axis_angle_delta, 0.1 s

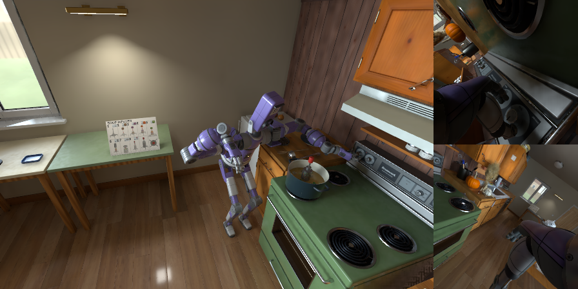R 359 -307 314, 17 0 -99, 99 0 17, 96, tips 15 -12 123, 21 106 124, 4 106 125, -13 107 122. L 428 717 146, 15 99 0, -96 15 22, 55, tips 15 -12 124, 24 -81 125, 6 -82 125, -10 -40 66. Base. Camera 1143 -817 1039, -76 37 -53, 43 90 2

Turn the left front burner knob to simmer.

right position: 0.0 0.0 0.0
left position: 0.2 1.8 0.0; gripper: 5.4; thumb: 0.0 0.0 0.0; index: 0.0 0.0 0.0; middle: 0.0 0.0 0.0; ring: 0.0 0.0 0.0
base: 0.0 0.0 0.0
